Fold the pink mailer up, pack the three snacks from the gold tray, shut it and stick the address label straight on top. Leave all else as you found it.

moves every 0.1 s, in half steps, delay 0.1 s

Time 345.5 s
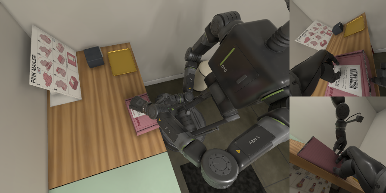C565 R523710328416550480451413488006t515532624i516560625m506544574r490540566l479539560e590689416 L499697325488599509575515436011t510470624i515433625m506456575r490460566l478461559e558622242

L544518515t512512502
Ri499505501 L544518515t511512502
L542518515t509512502
L528518509e506518498
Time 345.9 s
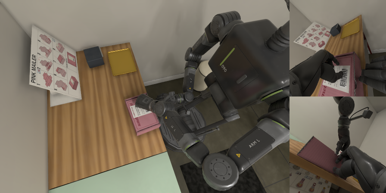C565 R523710328416550480451414488006t515532624i516560625m506544574r490540566l479539560e590689416 L505698327488599509575515436013t516472624i515433625m506456575r490460566l478461559e561627240

Ri499506501 Lt506512502
hold
hold
R506494502500502500500i499506502 L506496498500502498500t504512501
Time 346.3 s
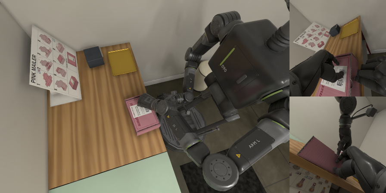C565 R523710328416550480451414488006t515532624i516561625m506544574r490540566l479539560e590689416 L507698328489599509575514436014t518473625i515433625m506456575r490460566l478461559e560626240

R518490508t501497500i499510502 L508474490500502500500t504516501i500497500
R519484524500500498500t500491500i499515500 L509456472502496504500t501518499i500491500
R513480540502498494500t500486500i500512499e501482548 L517452452504488506500t496508499i500486500
R505478552504494492500t500488500 L524458433506484508500t495502499i500488500
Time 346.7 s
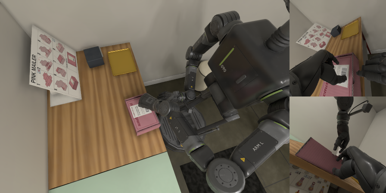C565 R526707334418553480449415487025t515521624i515577626m506544574r490540566l479539560e592687422 L510689321486598510578517440038t519492625i515421625m506456575r490460566l478461559e565623234

R500478558504492492500 L528462423506482510500t495498499
R496476562502492492500 L530462419506480510500
R496476562502492490500 L530460419506480510500t499499500e580496436
R498476562504492490500 L530462417506480510500e584492442
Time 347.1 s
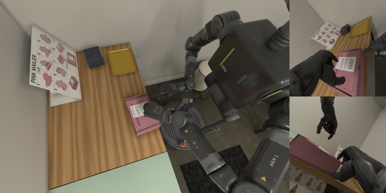C565 R526703345422558476445419483030t515516624i515578626m506544574r490540566l479539560e590679438 L515682306478597512583525451038t515490624i515417625m506456575r490460566l478461559e581623219

R498476564504492490500 L530462417506480510500e589490448
R496476562504494492500 L528462417506480510500e591488454
R496476558502494492500 L526464423504482510500
R497486538 L517478450502488506500
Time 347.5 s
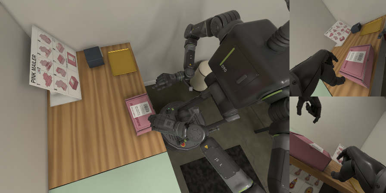C565 R526698358428564474440423478030t515516624i515578626m506544574r490540566l479539560e587666452 L521674289469594513587534464038t515490624i515417625m506456575r490460566l478461559e600621209

R498494514
L498500500
hold
hold
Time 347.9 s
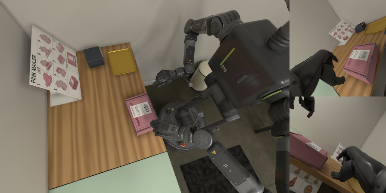C565 R526698360428564473440423478030t515516624i515578626m506544574r490540566l479539560e587664454 L521673286468594512587535466038t515490624i515417625m506456575r490460566l478461559e602621208

hold
R502500500 L500500498
L498502498
R502498500
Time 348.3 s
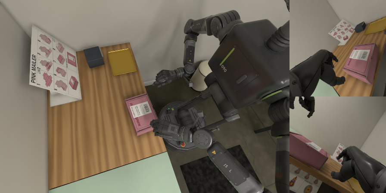C565 R526698360428564473440423478030t515516624i515578626m506544574r490540566l479539560e587664454 L521673286468594512587534466038t515490624i515417625m506456575r490460566l478461559e602621208

hold
hold
hold
hold
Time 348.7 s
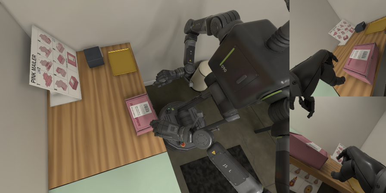C565 R526698360428564473440423478030t515516624i515578626m506544574r490540566l479539560e587664454 L521673286468594512587534466038t515490624i515417625m506456575r490460566l478461559e602621208

hold
hold
hold
hold
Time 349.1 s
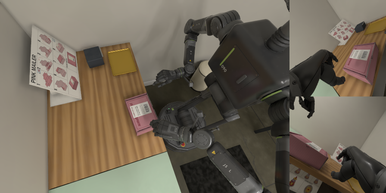C565 R526698360428564473440423478030t515516624i515578626m506544574r490540566l479539560e587664454 L521673286468594512587534466038t515490624i515417625m506456575r490460566l478461559e602621208

hold
hold
hold
hold
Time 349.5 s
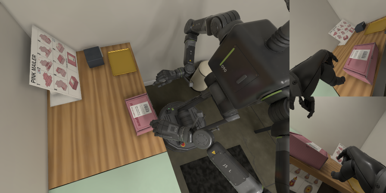C565 R526698360428564473440423478030t515516624i515578626m506544574r490540566l479539560e587664454 L521673286468594512587534466038t515490624i515417625m506456575r490460566l478461559e602621208

done
